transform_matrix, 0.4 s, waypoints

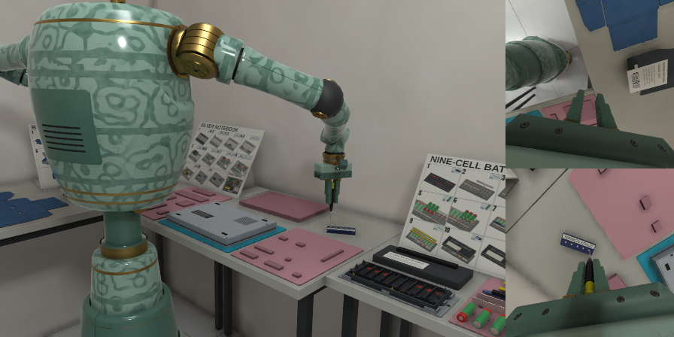R 447 -457 107, 0 -1 -100, -73 68 0, 14. L 264 386 199, 1 0 -100, 76 64 1, 22. Base. Camera -842 -786 506, 88 42 -22, 43 -90 1
right matrix: -0.684 -0.729 -0.005 0.447 -0.729 0.684 -0.008 -0.457 0.009 -0.002 -1.000 0.107; gripper: 0.014
left matrix: -0.645 0.764 0.007 0.264 0.764 0.645 0.001 0.386 -0.004 0.006 -1.000 0.199; gripper: 0.022
base: 0.000 0.000 0.000

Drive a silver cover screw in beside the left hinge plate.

right matrix: -0.685 -0.729 -0.003 0.450 -0.729 0.685 -0.009 -0.459 0.009 -0.004 -1.000 0.097; gripper: 0.000
left matrix: -0.645 0.764 0.007 0.264 0.764 0.645 0.001 0.387 -0.004 0.006 -1.000 0.199
